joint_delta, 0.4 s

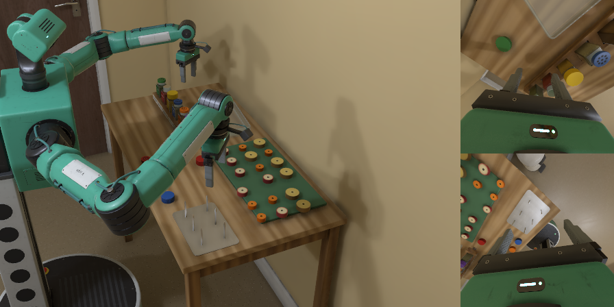R joints 115 69 -94 108 -75 106 -106, 502 -402 284, 0 0 -100, -56 -83 0, 110. L joints 81 59 -71 78 83 -101 -32, 647 487 149, -1 0 -100, -77 -64 1, 63. Torso joints 562. Base. Camera 151 -1577 1154, 26 79 -55, 95 -31 1

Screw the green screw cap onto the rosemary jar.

R499500500501500499500500 L497399509266439533812500 T501 B500500500
